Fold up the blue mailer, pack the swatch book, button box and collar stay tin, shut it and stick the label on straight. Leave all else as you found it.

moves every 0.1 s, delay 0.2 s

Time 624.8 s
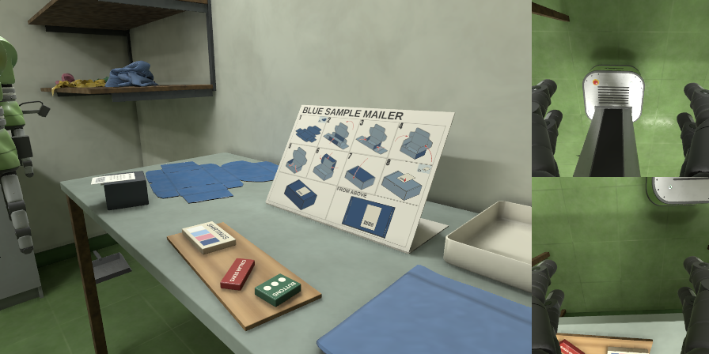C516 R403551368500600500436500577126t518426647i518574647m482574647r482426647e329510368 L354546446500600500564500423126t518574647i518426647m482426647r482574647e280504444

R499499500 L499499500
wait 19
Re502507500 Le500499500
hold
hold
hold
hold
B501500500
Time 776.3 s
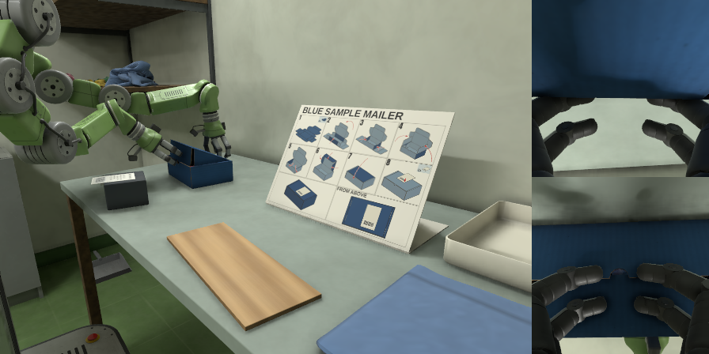C516 R420567548563566540446500584030t518477631i518523631m482521630r482478631e374532446 L451573583512599508446500584046t518531631i518469631m482469631r482531631e373513547

R489486493m500503501r500499500
R494473497m500500499r500500499 Lt500500501
R497472499m500499498r500501498
R498478500m500498498
R499488499
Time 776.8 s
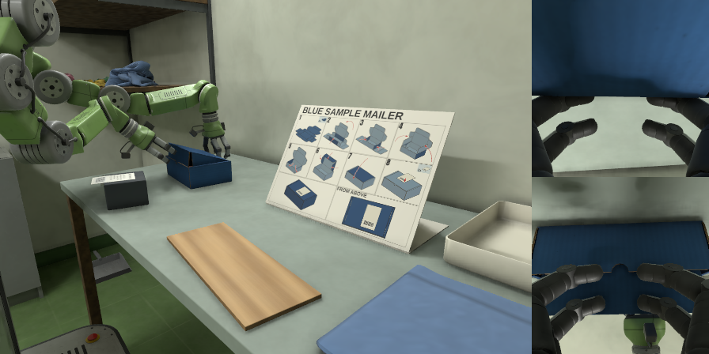C516 R415561545563566540446500584030t519477631i518523631m482524632r482476632e374531443 L451574582512599508446500584046t518531630i518469630m482469631r482531631e373514547

hold
Li500501500
hold
L499498502t500499500i500503500m500503500r500497500
L496491511500500501500t500497500i500505500m500505500r500495500
R501498501500500501500 L492483522499499502500t500495500m500505500r500495500
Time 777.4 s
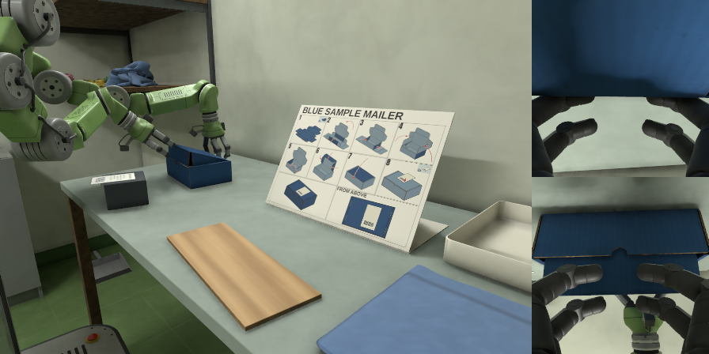C516 R415557545563567540446500584030t519477631i518523631m482523631r482477631e374530444 L451574582512599508447500585046t518531631i518469630m482469631r482531631e373514547

R508491505497500505500 L487476530498499503500t500498500i500501500m500501500r500499500
R515483509494500509500 L482473535498500504500t500495498i500506498m500506497r500494497
R519480511493499512500 L473474533498500504500t500499500i500502500m500501500r500499500
R521482512492499514500 L463478528498500504500t500499499i500504499m500504499r500496499
R520492511492499514500 L458481522498501505500t500495498i500509497m500510497r500490497
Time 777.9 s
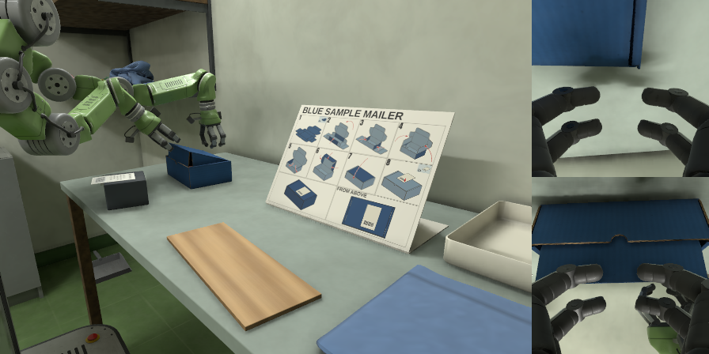C516 R420552547556575536446500584030t519477631i518523631m482523631r482477631e375528450 L444563596507600505446500584035t518526630i518475630m482475630r482525630e373508554

R517503509492500513500 L457481517500504505500t500499500i500501500m500501500r500499500
R512514506493500512500 L464483505506513502500i500497501m500497501r500503501
R507520503495500510500 L472485494512522500500
R502522499497500506500 L479487486515526499500
R499522497498500504500 L483488483516526499500i500499501r500502501
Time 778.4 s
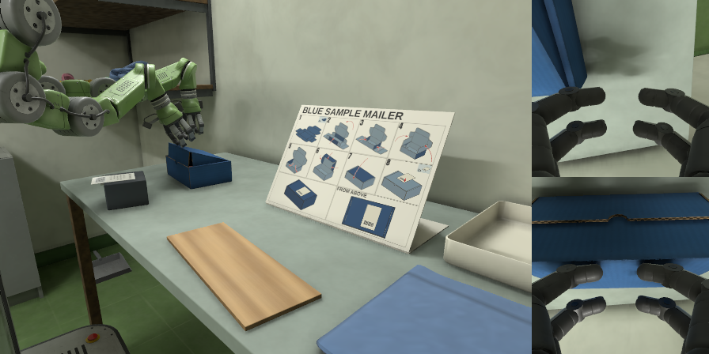C516 R428554553536590523446500584030t519477631i518523631m482523631r482477631e382520467 L423553604504600509458494591031t518524630i518477629m482478630r482522630e361508556

R498519498498500503500 L485489483516526498500
R499517499t499500500 L486490484515527498500
R499515499499500501500e500504500 L486490485515526498500e465509475
R499513499499500502500e501504500 L485490485515526497500
R499507499 L485490484515526497500
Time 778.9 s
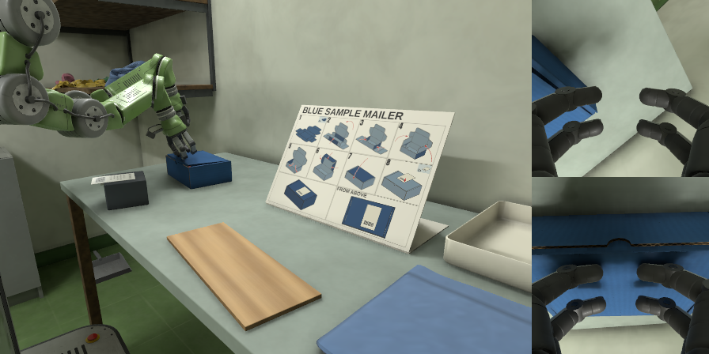C516 R428565553530593519446500584030t518477630i518523630m482523631r482477631e383521469 L415546597518593532505466594033t518525630i518475631m482475630r482525631e345517540

R499501498t500497501i500504501m500503500r500497500 L485491484515526497500
R499489498t500492501i500508502m500506500r500494500 L485490485515526497500
R500475497t501491501i500509502 L485490486515525497500
R504466490501500499500t501495500i500505500 L485490486515525497500
R508466478501499499500t501500500i500501500 L486491487513523497500
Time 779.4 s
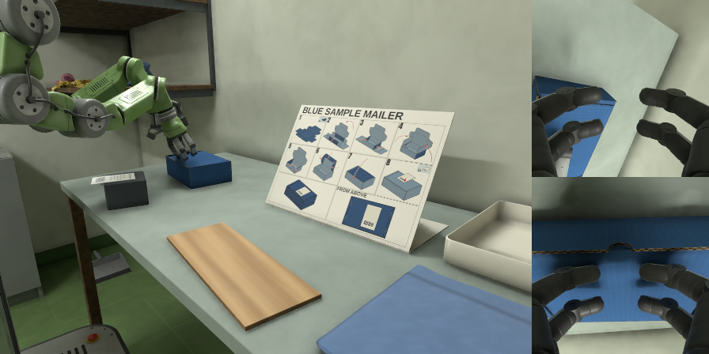C516 R428564552528594518446500584038t518473631i518527631m482526631r482474631e384521470 L408540589541580543544441568033t518525630i518475631m482475630r482525631e324524527

R512474466501498498500t500502500e498500479 L491494492508514498500
R516484458501498498500i500499500e496508475 L497498497503505499500e493498496
R518490454500498498500e494509472
R519490454500498498500e493507474 Le500498500
R518490454501499498500
